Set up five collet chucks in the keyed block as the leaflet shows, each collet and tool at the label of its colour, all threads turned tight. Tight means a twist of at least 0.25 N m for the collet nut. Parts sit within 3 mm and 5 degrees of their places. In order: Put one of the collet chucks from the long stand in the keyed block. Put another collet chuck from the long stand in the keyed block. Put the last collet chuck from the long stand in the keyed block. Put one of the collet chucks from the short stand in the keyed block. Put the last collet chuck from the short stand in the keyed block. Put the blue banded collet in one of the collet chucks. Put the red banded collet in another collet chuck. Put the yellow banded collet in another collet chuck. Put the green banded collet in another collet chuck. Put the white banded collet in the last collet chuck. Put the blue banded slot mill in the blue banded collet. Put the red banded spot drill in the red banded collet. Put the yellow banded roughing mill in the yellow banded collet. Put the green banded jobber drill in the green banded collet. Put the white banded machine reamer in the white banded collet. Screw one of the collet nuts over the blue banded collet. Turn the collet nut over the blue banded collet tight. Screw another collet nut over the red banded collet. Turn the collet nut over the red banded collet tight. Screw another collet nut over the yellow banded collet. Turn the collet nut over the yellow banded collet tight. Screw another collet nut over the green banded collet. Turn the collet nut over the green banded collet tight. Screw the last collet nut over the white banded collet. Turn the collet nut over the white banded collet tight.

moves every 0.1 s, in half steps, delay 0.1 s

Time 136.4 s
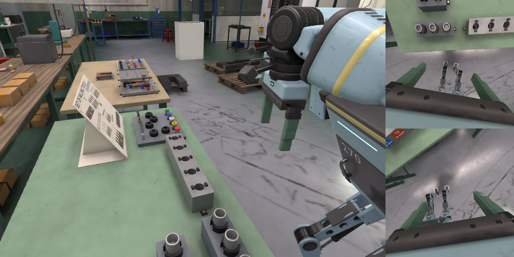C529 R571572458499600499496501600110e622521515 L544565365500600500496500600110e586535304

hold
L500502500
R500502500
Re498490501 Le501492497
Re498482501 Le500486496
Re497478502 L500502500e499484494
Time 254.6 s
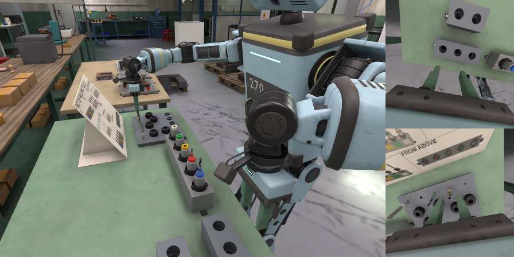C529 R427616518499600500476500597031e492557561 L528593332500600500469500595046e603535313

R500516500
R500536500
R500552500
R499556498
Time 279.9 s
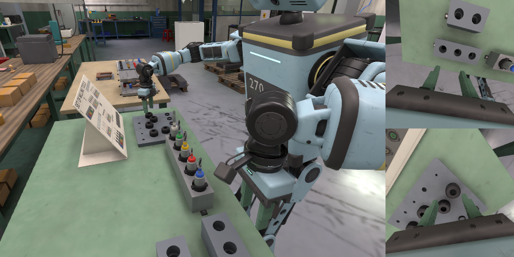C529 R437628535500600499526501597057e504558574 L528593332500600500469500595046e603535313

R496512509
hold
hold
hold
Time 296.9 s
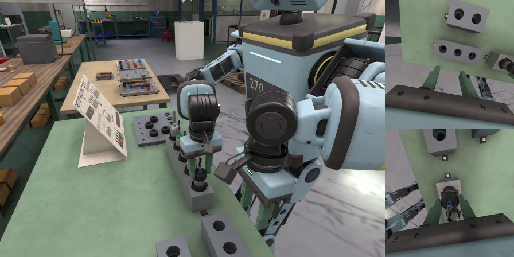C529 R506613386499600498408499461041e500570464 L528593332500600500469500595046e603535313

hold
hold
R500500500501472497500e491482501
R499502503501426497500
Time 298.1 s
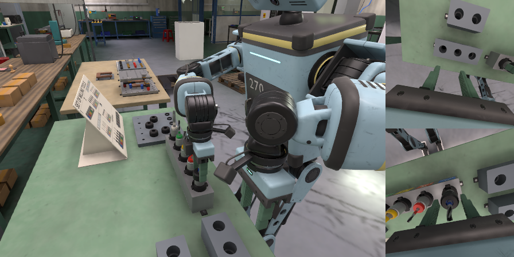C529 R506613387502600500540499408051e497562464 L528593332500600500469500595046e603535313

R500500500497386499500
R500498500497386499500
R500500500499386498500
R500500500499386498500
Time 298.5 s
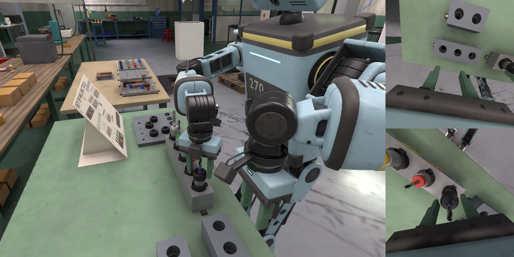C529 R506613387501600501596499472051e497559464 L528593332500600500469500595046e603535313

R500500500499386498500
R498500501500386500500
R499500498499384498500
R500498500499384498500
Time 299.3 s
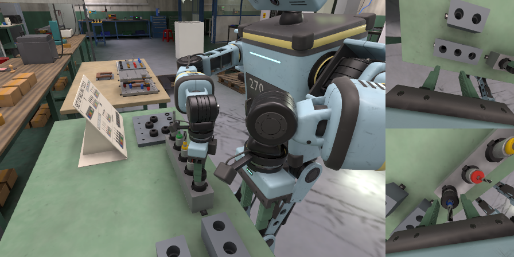C529 R506613387500600501509499600051e496555464 L528593332500600500469500595046e603535313

R497500499499386498500
R500500500500386500500
R502500499499384498500
R502500499499384498500
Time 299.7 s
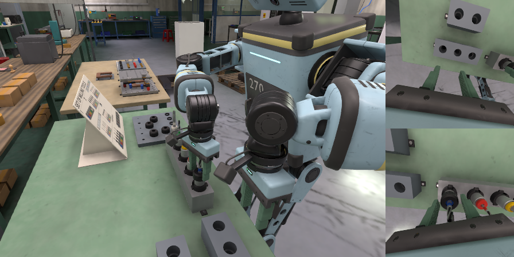C529 R505613387499600500429499571051e496554464 L528593332500600500469500595046e603535313

R500500500500412500460
R500500500500460500460
R500500500500490500460
hold
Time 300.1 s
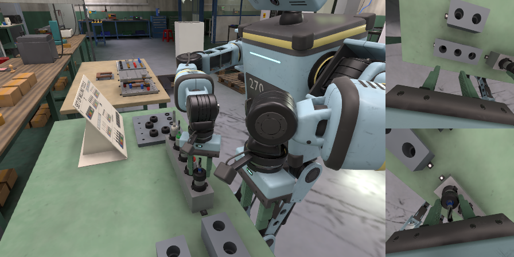C529 R506613387500600499401500516041e496553464 L528593332500600500469500595046e603535313

R500500500500526500500
R500502500499572498500
R500502500499604498500
R500502500499614498500e501514502
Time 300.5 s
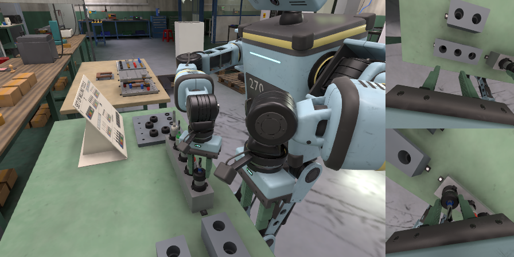C529 R506613387499600499405500531041e496553464 L528593332500600500469500595046e603535313

R500502500499614498500
R500502500499612498500
R502502499499614498500
R502502499499614498500
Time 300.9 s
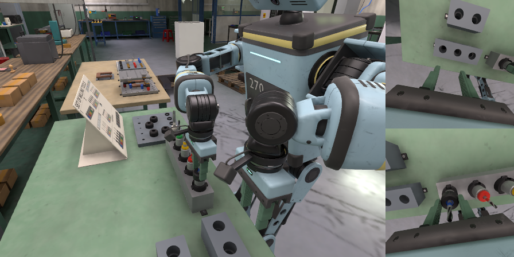C529 R506613387500600499461501592041e496555465 L528593332500600500469500595046e603535313

R502502499499614498500
R501502497500614500500
R501502497500614500500
R501502497500614500500
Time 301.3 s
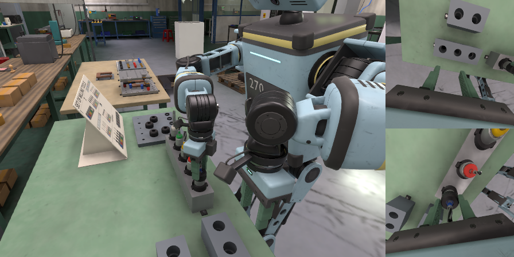C529 R506613387500600499555501584041e496556465 L528593332500600500469500595046e603535313

R501502497500612500500
R501502497500612500500e503518501
R501504497500614500500
R501504497500614500500
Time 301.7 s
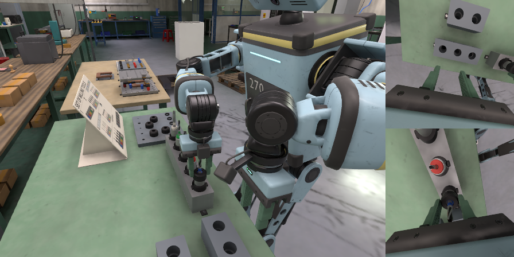C529 R506613387500600500597500523041e496558465 L528593332500600500469500595046e603535313

R501504497500614500500
R499504498499614498500
R499504498500612500500
R499504498500612500500
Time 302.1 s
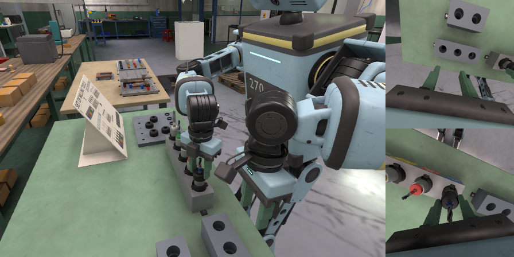C529 R506613387500600499573499432041e497561465 L528593332500600500469500595046e603535313

R499504498500614500500
R499504498500614500500
R499504498500614500500
R499504498500614500500e509522499
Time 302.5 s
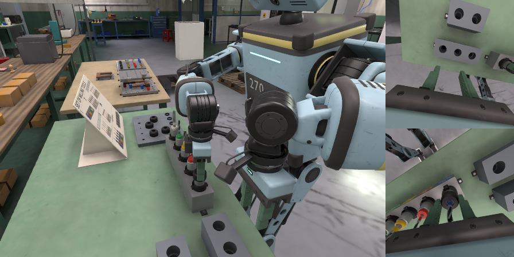C529 R506613387500600499496499400041e497563465 L528593332500600500469500595046e603535313

R500504500500614500500
R500504500502614499500
R500504500502586499500
R500504500500540500500
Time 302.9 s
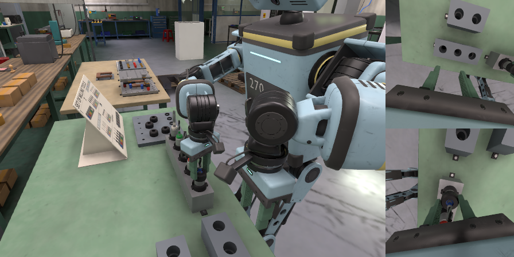C529 R506613387500600499428499431041e499567465 L528593332500600500469500595046e603535313

hold
hold
R500500500500500500500
hold
hold
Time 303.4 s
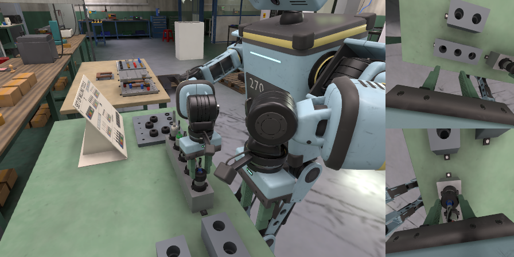C529 R506613387500600499411499455041e499568465 L528593332500600500469500595046e603535313

hold
R500500500500500500511
hold
hold
hold
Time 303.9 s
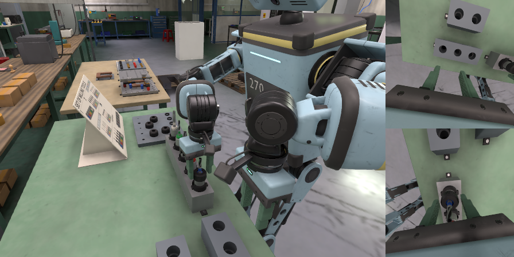C529 R506613387500600499411499455052e499568465 L528593332500600500469500595046e603535313

R500500500500496500500
R500502500500464500500
R500502500500422500500
R500500500499400498500
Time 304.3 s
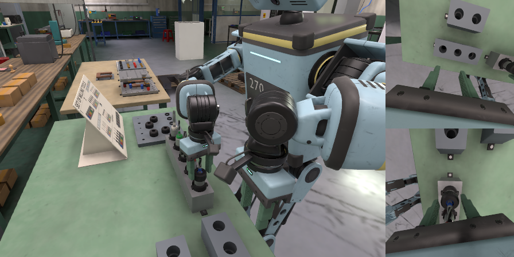C529 R506613387500600499417499445052e499567465 L528593332500600500469500595046e603535313

R500500500501396497500
R500500500499396498500
R500500500499396498500
R500500500499396498500
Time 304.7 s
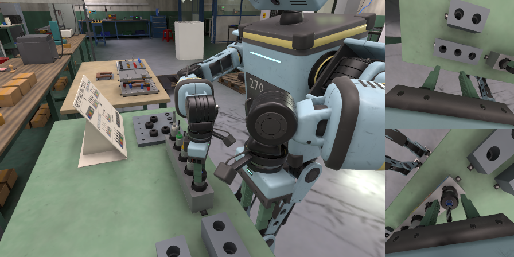C529 R506614387501600499489499401052e498564465 L528593332500600500469500595046e603535313

R500500500499394498500
R500500500497394499500
R501500502497396499500
R500500500500396500500
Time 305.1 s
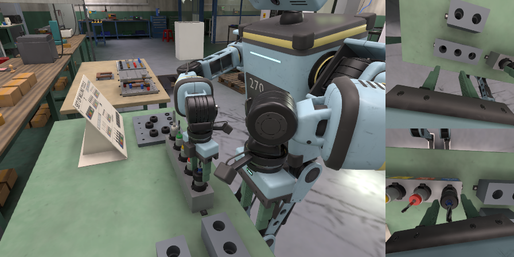C529 R506614387502600500565499424052e497561464 L528593332500600500469500595046e603535313

R500498500500396500500
R500500500499396498500
R498500501499394498500
R500500500499394498500
